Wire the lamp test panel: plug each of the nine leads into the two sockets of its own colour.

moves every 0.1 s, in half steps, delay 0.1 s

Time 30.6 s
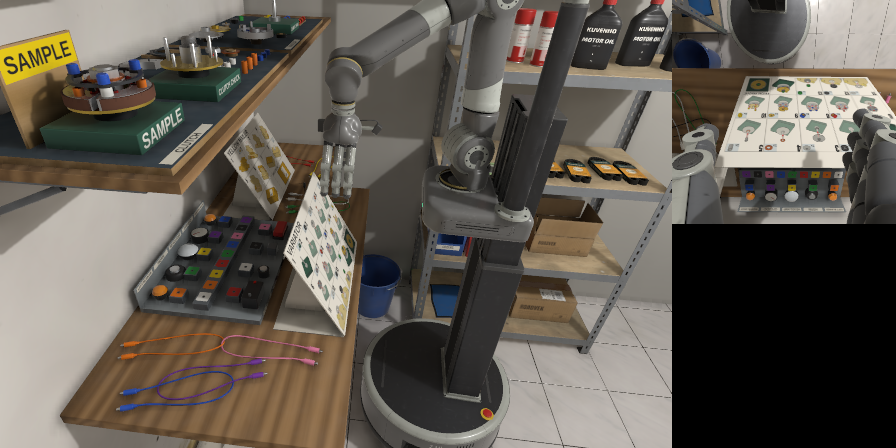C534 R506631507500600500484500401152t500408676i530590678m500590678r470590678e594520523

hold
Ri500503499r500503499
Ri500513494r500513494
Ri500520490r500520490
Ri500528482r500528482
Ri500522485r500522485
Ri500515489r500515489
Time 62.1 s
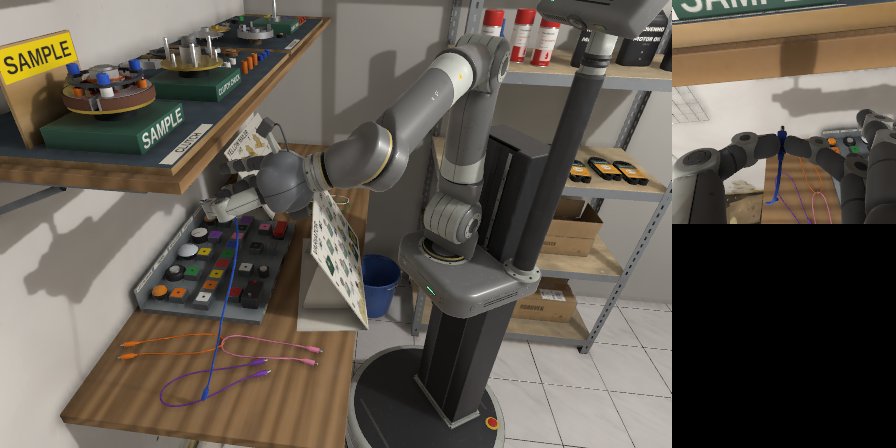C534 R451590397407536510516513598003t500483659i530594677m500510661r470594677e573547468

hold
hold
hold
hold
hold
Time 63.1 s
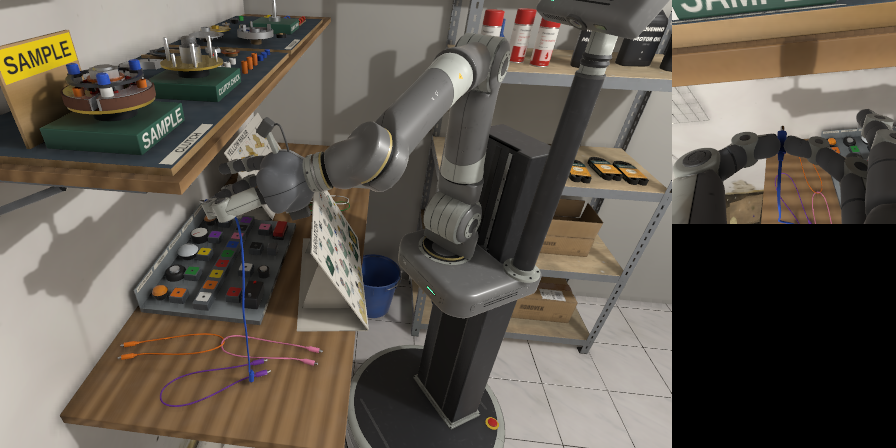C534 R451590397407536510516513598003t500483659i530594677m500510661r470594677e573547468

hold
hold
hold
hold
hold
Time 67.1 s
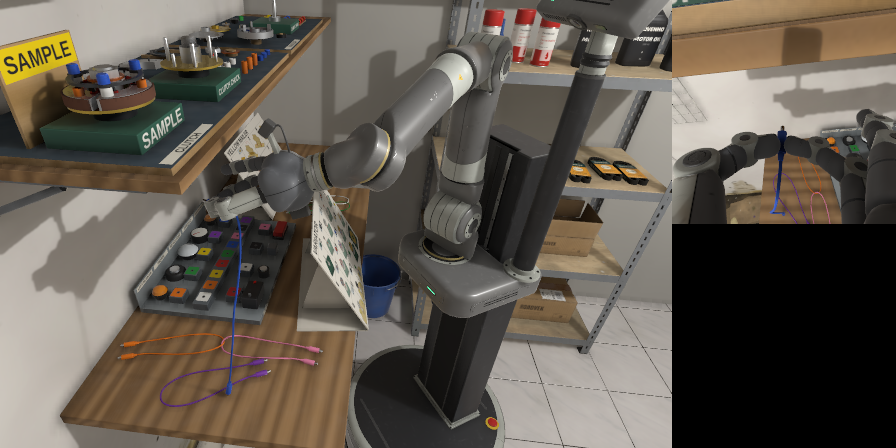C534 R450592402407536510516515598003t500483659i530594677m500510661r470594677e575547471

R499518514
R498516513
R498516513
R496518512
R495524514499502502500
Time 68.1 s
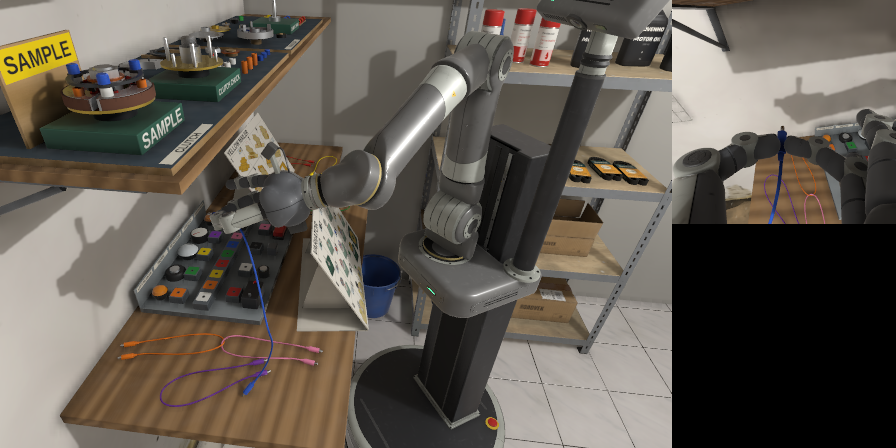C534 R448606411406533512518517597003t500483659i530594677m500510661r470594677e575547471

R487592555505500496500
R487596558506500492500
R487598558501502486500t500511493i500501499m500483489r500501499
R484598558496504479500
R485596561486506475500t500513492m500480487
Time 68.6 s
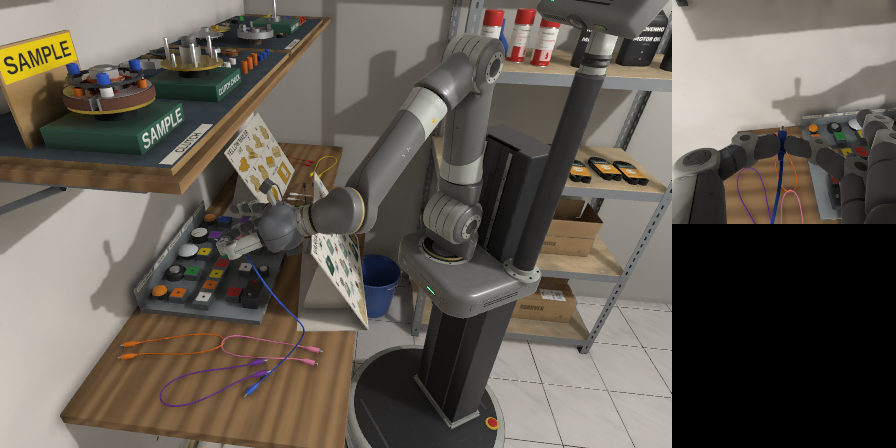C534 R444632426409538514520512597003t500483659i530594677m500510661r470593677e569548468

R484592565478510473500t500515491m500477484r500501500
R483586572469516474500t500516489m500475481
R481580578462520477500t500518488m500472479
R479568584452526481500t500520486m500470476
R479556584445530484500
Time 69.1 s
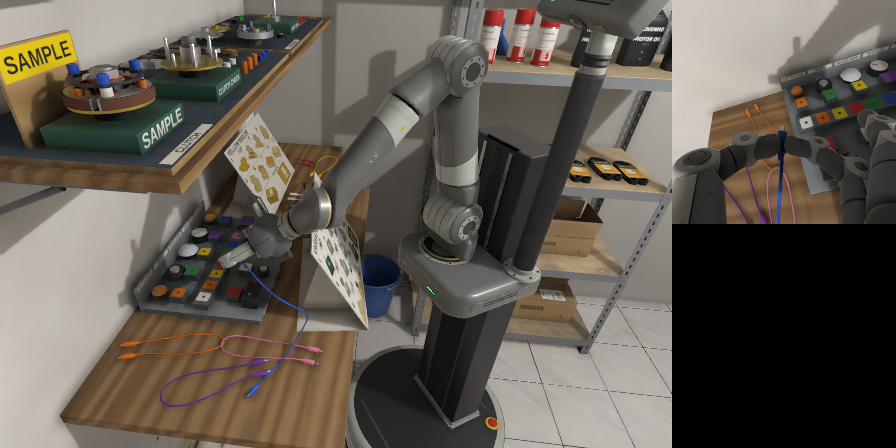C534 R438660447423563511539532587003t500484659i530595676m500510661r470595676e558550468

R486534562456524489500
R491516538470516493500
R495510526476514495500
R494510528476514495500
R492512527476512495500
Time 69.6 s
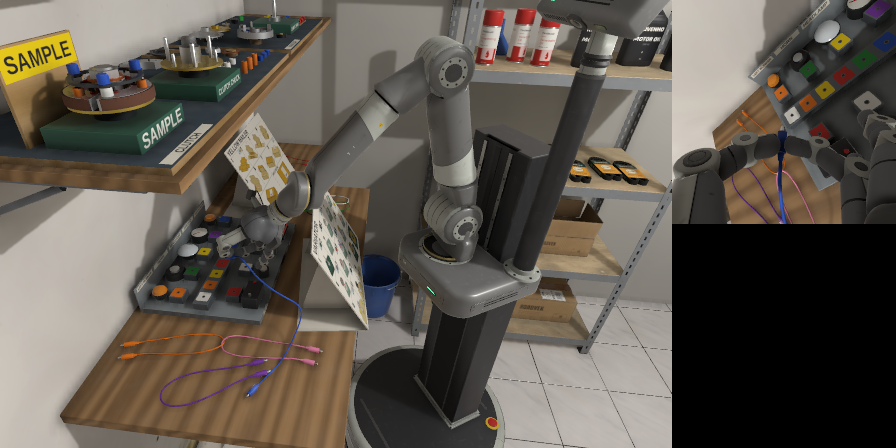C534 R435667460430572502556553563003t500484659i530595676m500510661r470595676e555550470

R494510528476512495500e487502528
R493510532472516494500e488504533
R491510538466520492500t500518487i500499500m500472479r500499500e484504528
R491510538467520490500t500520486m500470477e484504518
R490508540463522490500e479506514
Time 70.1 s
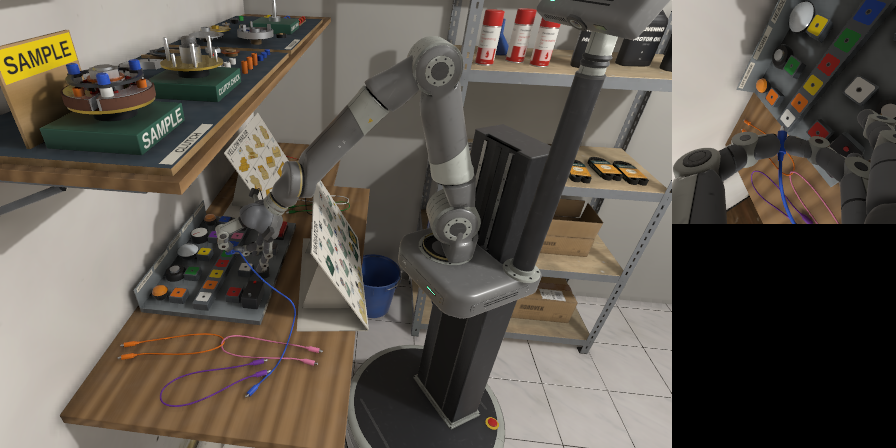C534 R433670469435575493568562538003t500484659i530594676m500510661r470595676e551551476

R487510555452532484500
R483514570442540477500i500501500
R481516576443542473500
R480516577446544469500
R479516582448546466500
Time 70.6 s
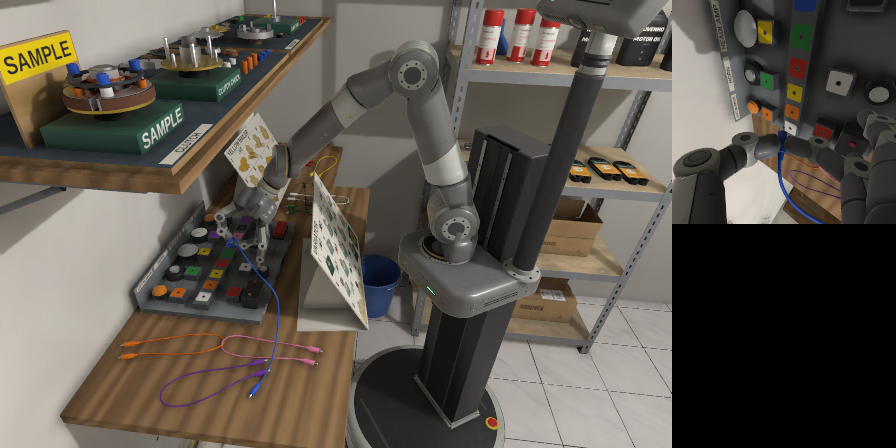C534 R429673484445580476583553485003t500484659i530595676m500510661r470594676e541555481

R479520589450546463500
R475526596457544460500
R476534599466536465500
R478548593480524477500e433564557
R483560577488514489500
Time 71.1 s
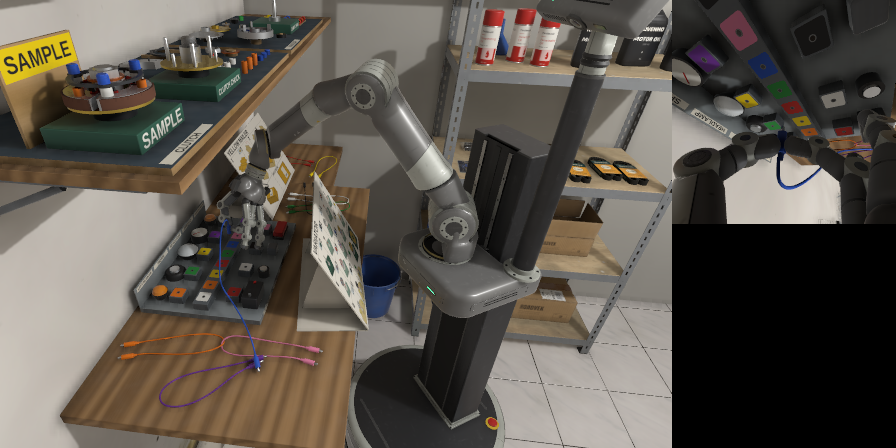C534 R423680509461584461577506436003t500484659i530595676m500510661r470594676e519569490

R490566540
R496558512
R500528500
R501506498t500519487m500471478
Rt500517488i500499501m500473480
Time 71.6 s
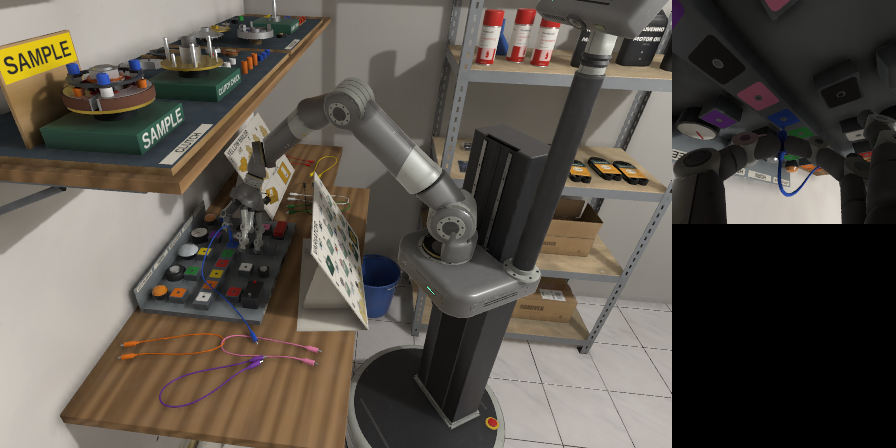C534 R420695520463584459573499432003t500484659i530595676m500510661r470594676e510580499

Rt500514491i500496502m500478485r500497501
Rt500511493i500495502m500483489r500496502
Rt500510493i500497501m500484490r500498501
R502504501499502502500i500501499r500501500
R504512501496504502500
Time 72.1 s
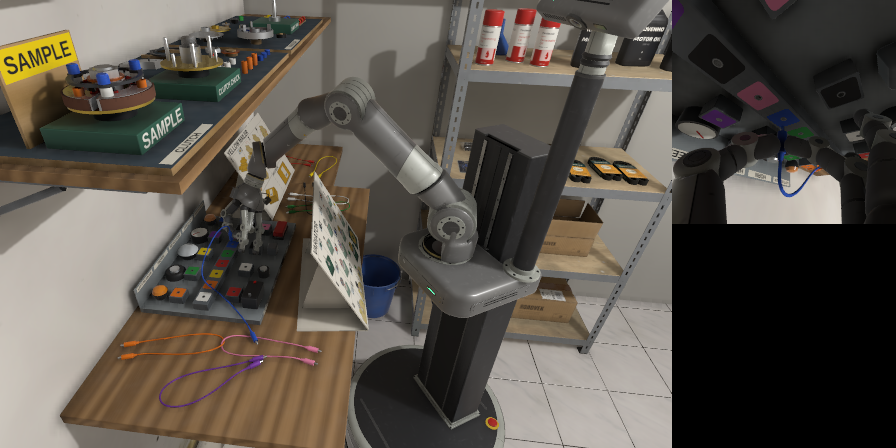C534 R420695520463583459573499431003t500484659i530591678m500510661r470591678e510579499

R504514501496504502500
R502512501
R500508500t500510494i500502500r500502499
R500504500
Rt500511493i500501500m500483489
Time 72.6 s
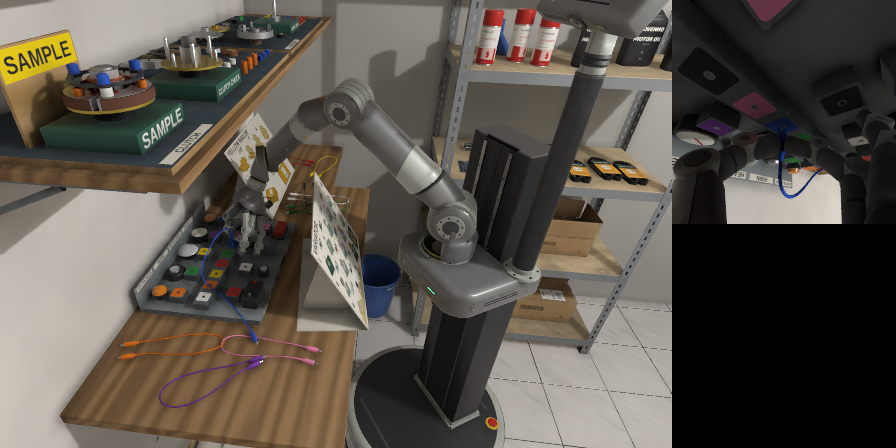C534 R421697520461582458571499430003t500484659i530594677m500510661r470593677e509580500

Rt500513492m500480487
Rt500515490i500500499m500476483
Rt500521485i500501499m500468474r500501500
R503502500499500502500t500524482m500465469
R503506500t500525481m500463467
R501508498
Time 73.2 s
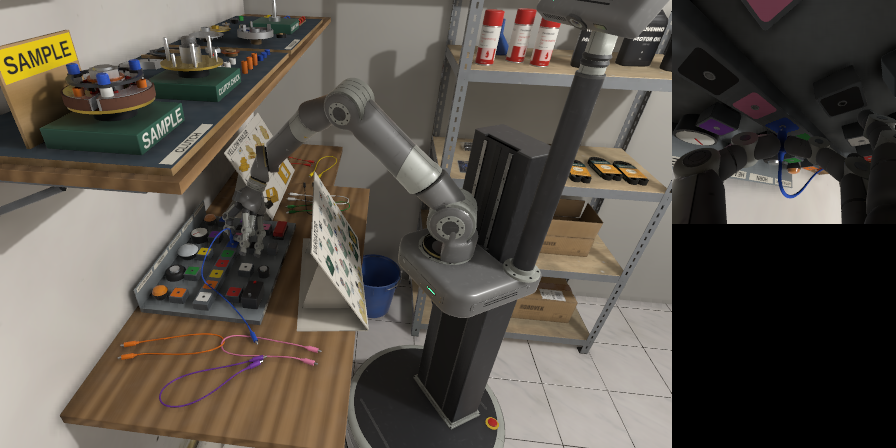C534 R421698520460582458571499430003t500484659i530595676m500510661r470595676e509580500

R501510498m500463468r500499500
R501512498
R501514498
R501518498
R501518498
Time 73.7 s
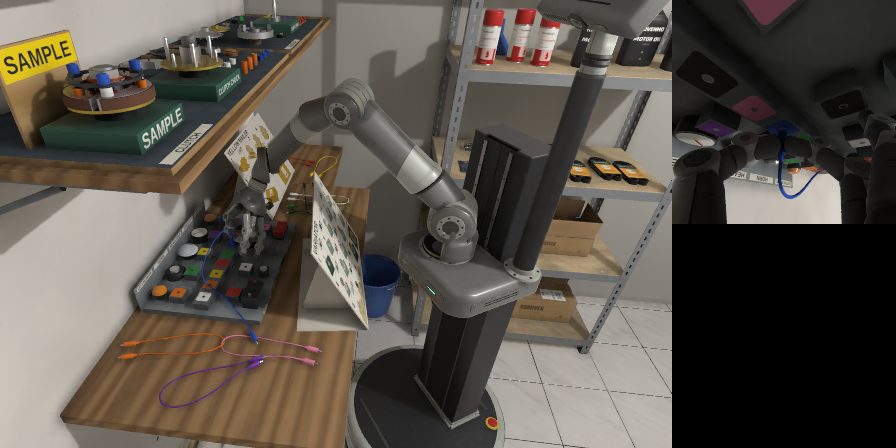C534 R421698520460581458571499430003t500484659i530595676m500511661r470594676e509581501

R501520498
R501522498
hold
hold
R501522498
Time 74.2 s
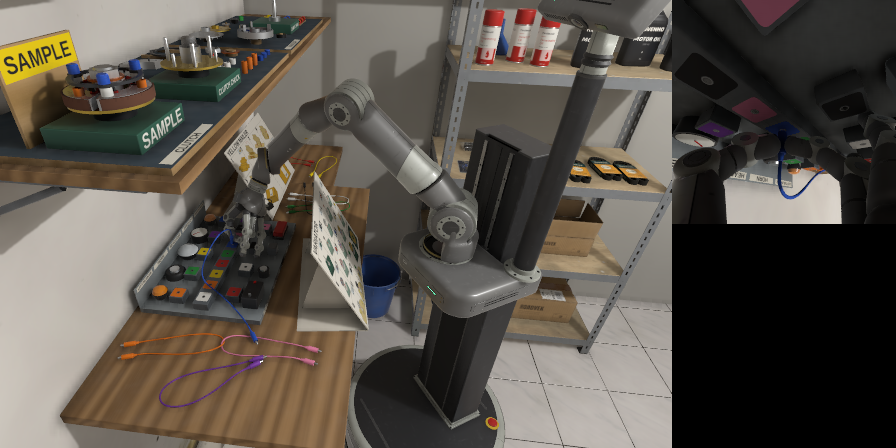C534 R421699520459581458571500430004t500484659i530595676m500511661r470594676e509581501

R501524498
hold
hold
hold
hold
R500504500t500520486m500470478
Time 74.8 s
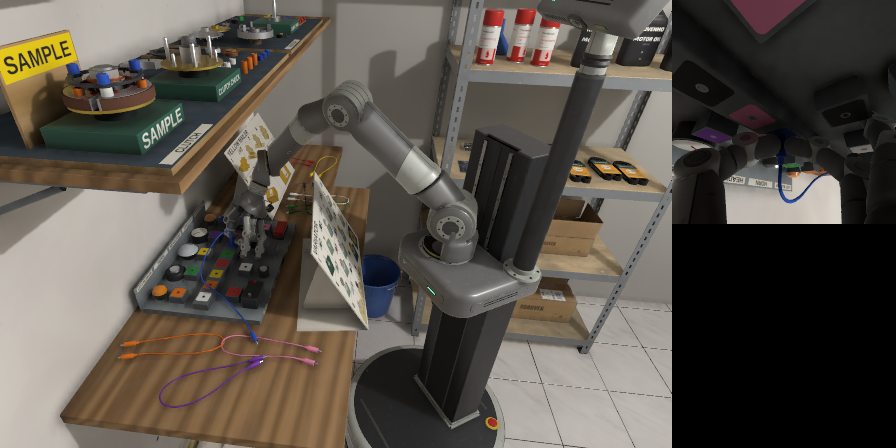C534 R421701520460581458571499430003t500484659i530595676m500511661r470594676e508582501

R500498500t500507496m500488494
Rt500499500m500501500
R500496500t500498500m500502500
R504492505t500496500m500504500
R508488509t500495500m500505500
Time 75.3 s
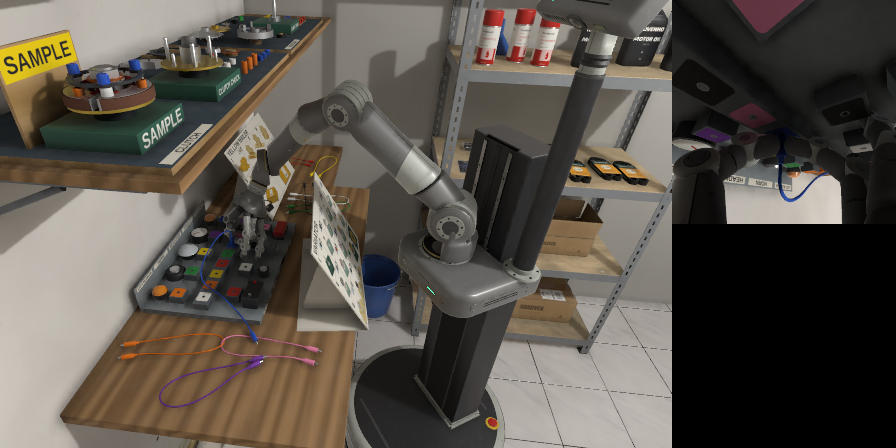C534 R421700520460582458571499430006t500482659i530595676m500512661r470594676e509581501

R509482514t500495499i500514493m500508499r500514493
R507476518t500497499i500517491r500520489
R499476522t500499499i500517490r500522487
R488478523i500516489r500516489
R480480523i500514490r500512491
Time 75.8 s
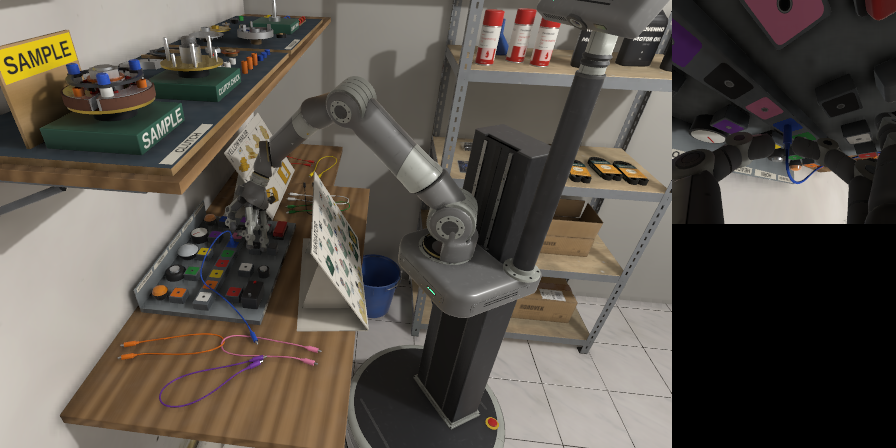C534 R422694526460582458571499430018t500478658i530614666m500519660r470617664e510580502

R479478522i500510492
R480474520t500501500i500505495r500505496
R482468517i500502498m500499500
R488456513i500503497
R492446507i500503497r500501499
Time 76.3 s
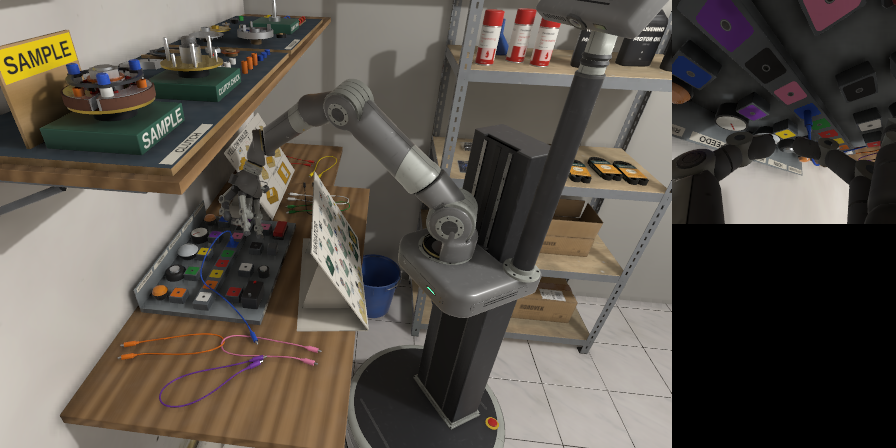C534 R416685531460582458571499430017t500479658i530621661m500519660r470624658e510581503

R496448502i500505496
R497456500i500503497
R500474500
Ri500505496
Ri500505496r500502498
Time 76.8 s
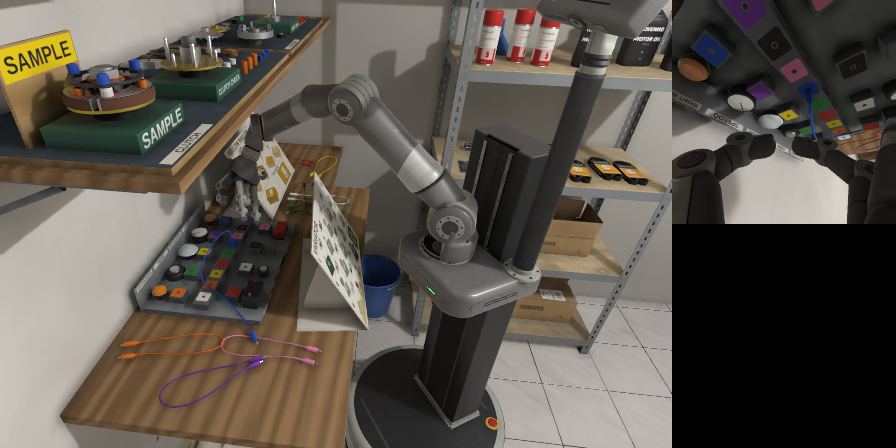C534 R416676531460582458571499430016t500479658i530620662m500519660r470623658e512578502

hold
R501498498500498500500t500497500m500503500
R508482486501492506500
R515466474499484514500
R529452464498484529500
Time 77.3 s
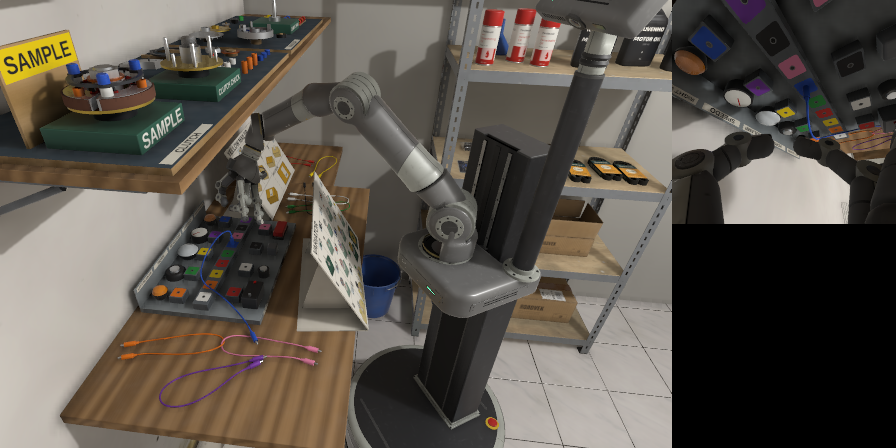C534 R418672528459580456576503435021t500476658i530624657m500521660r470623659e515575501

R541448458498486543500
R541454446506478549500
R533464435516468549500
R524476428524460548500e554468495
R519482424531456548500e544476495
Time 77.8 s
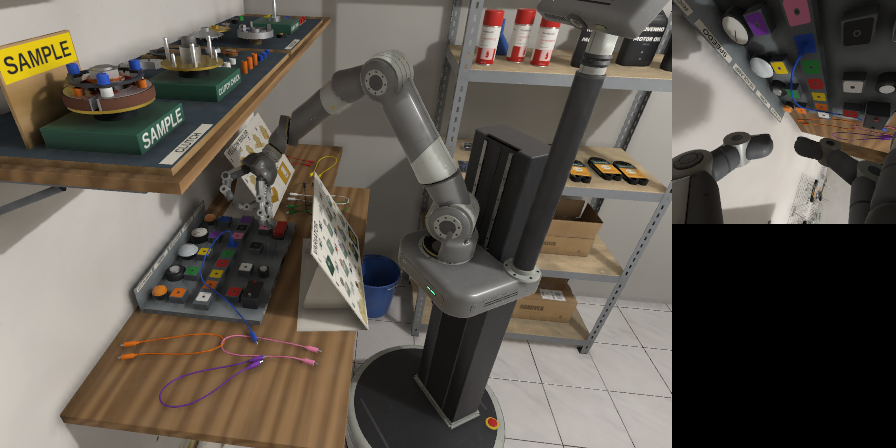C534 R426661514440562449580538453022t500476658i530625657m500522660r470623659e531563500

R517486423537454548500
R514488421541452546500
R511490421542452544500
R509492422543452542500
R507492423544452541500
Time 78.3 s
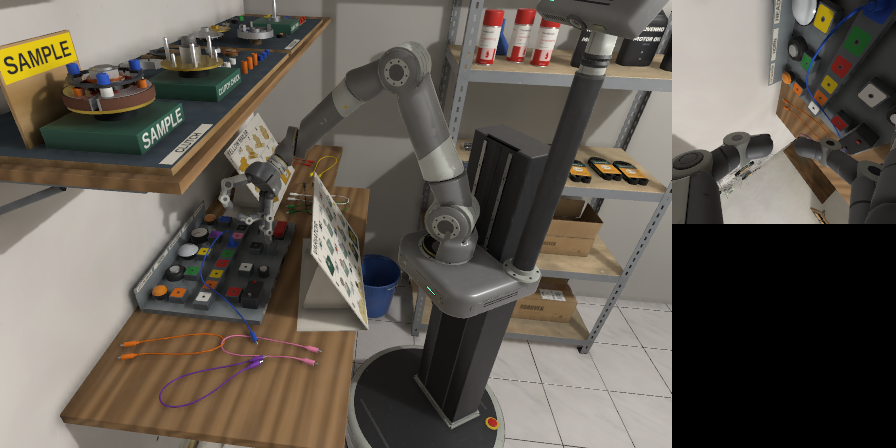C534 R430658492438555444561579510022t500476658i530625657m500522660r470623659e540557496

R509492422544452541500
R510492423544452541500
R511494426544452541500
R512494427543450540500
R512496427542450537500
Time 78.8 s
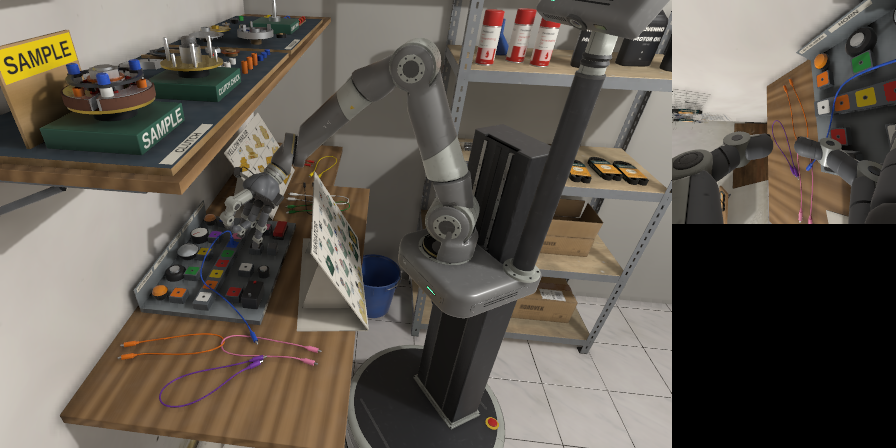C534 R433656471443556440510578562022t500476658i530625657m500522660r470623659e545554491

R514500431542448537500
R517504430541444536500
R518510436538442533500
R519518442536440532500
R520530443532438531500
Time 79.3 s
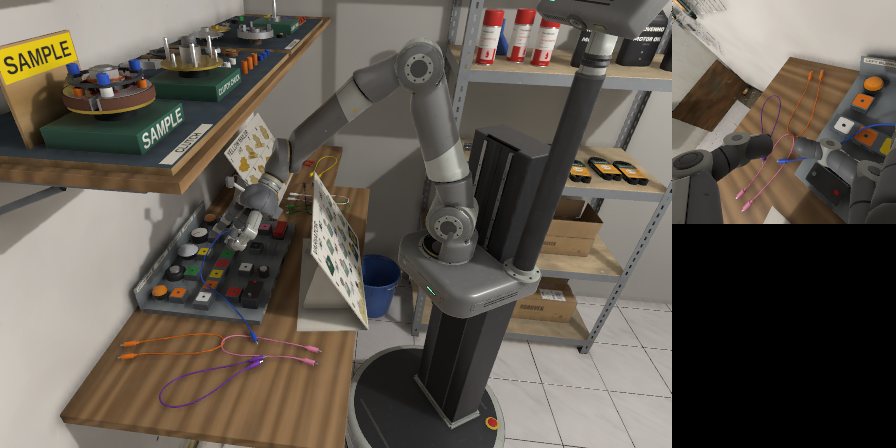C534 R439658450458563435443537573022t500476658i530625657m500522660r470623659e546553486

R520540447528436529500
R519550454525432526500e450524520
R518560463522430524500
R515568474520430523500
R514574478518430523500
